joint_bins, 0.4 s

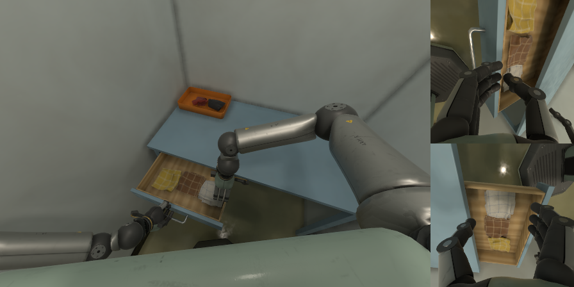R joints 75 24 -107 110 -71 -25 12, 404 -69 903, 8 2 -100, -96 29 -7, 99, tips 0 -59 145, 23 57 147, 0 57 147, -23 57 147. L joints 45 62 -122 122 25 -42 -119, 343 193 833, 52 -27 -81, 73 -35 58, 2, tips 0 11 145, 23 -9 147, 0 -9 147, -23 -9 147. Torso joints 872. Base. Head -6 53. Camera 128 -6 1591, 60 -6 -80, -10 -100 0

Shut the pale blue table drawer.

138 159 125 151 125 129 100 202 128 128 128 128 128 128 128 128 128 128 128 128 62 109 120 80 241 197 77 0 128 120 124 128 133 126 128 133 126 128 133 126 128 128 128 128 128 128
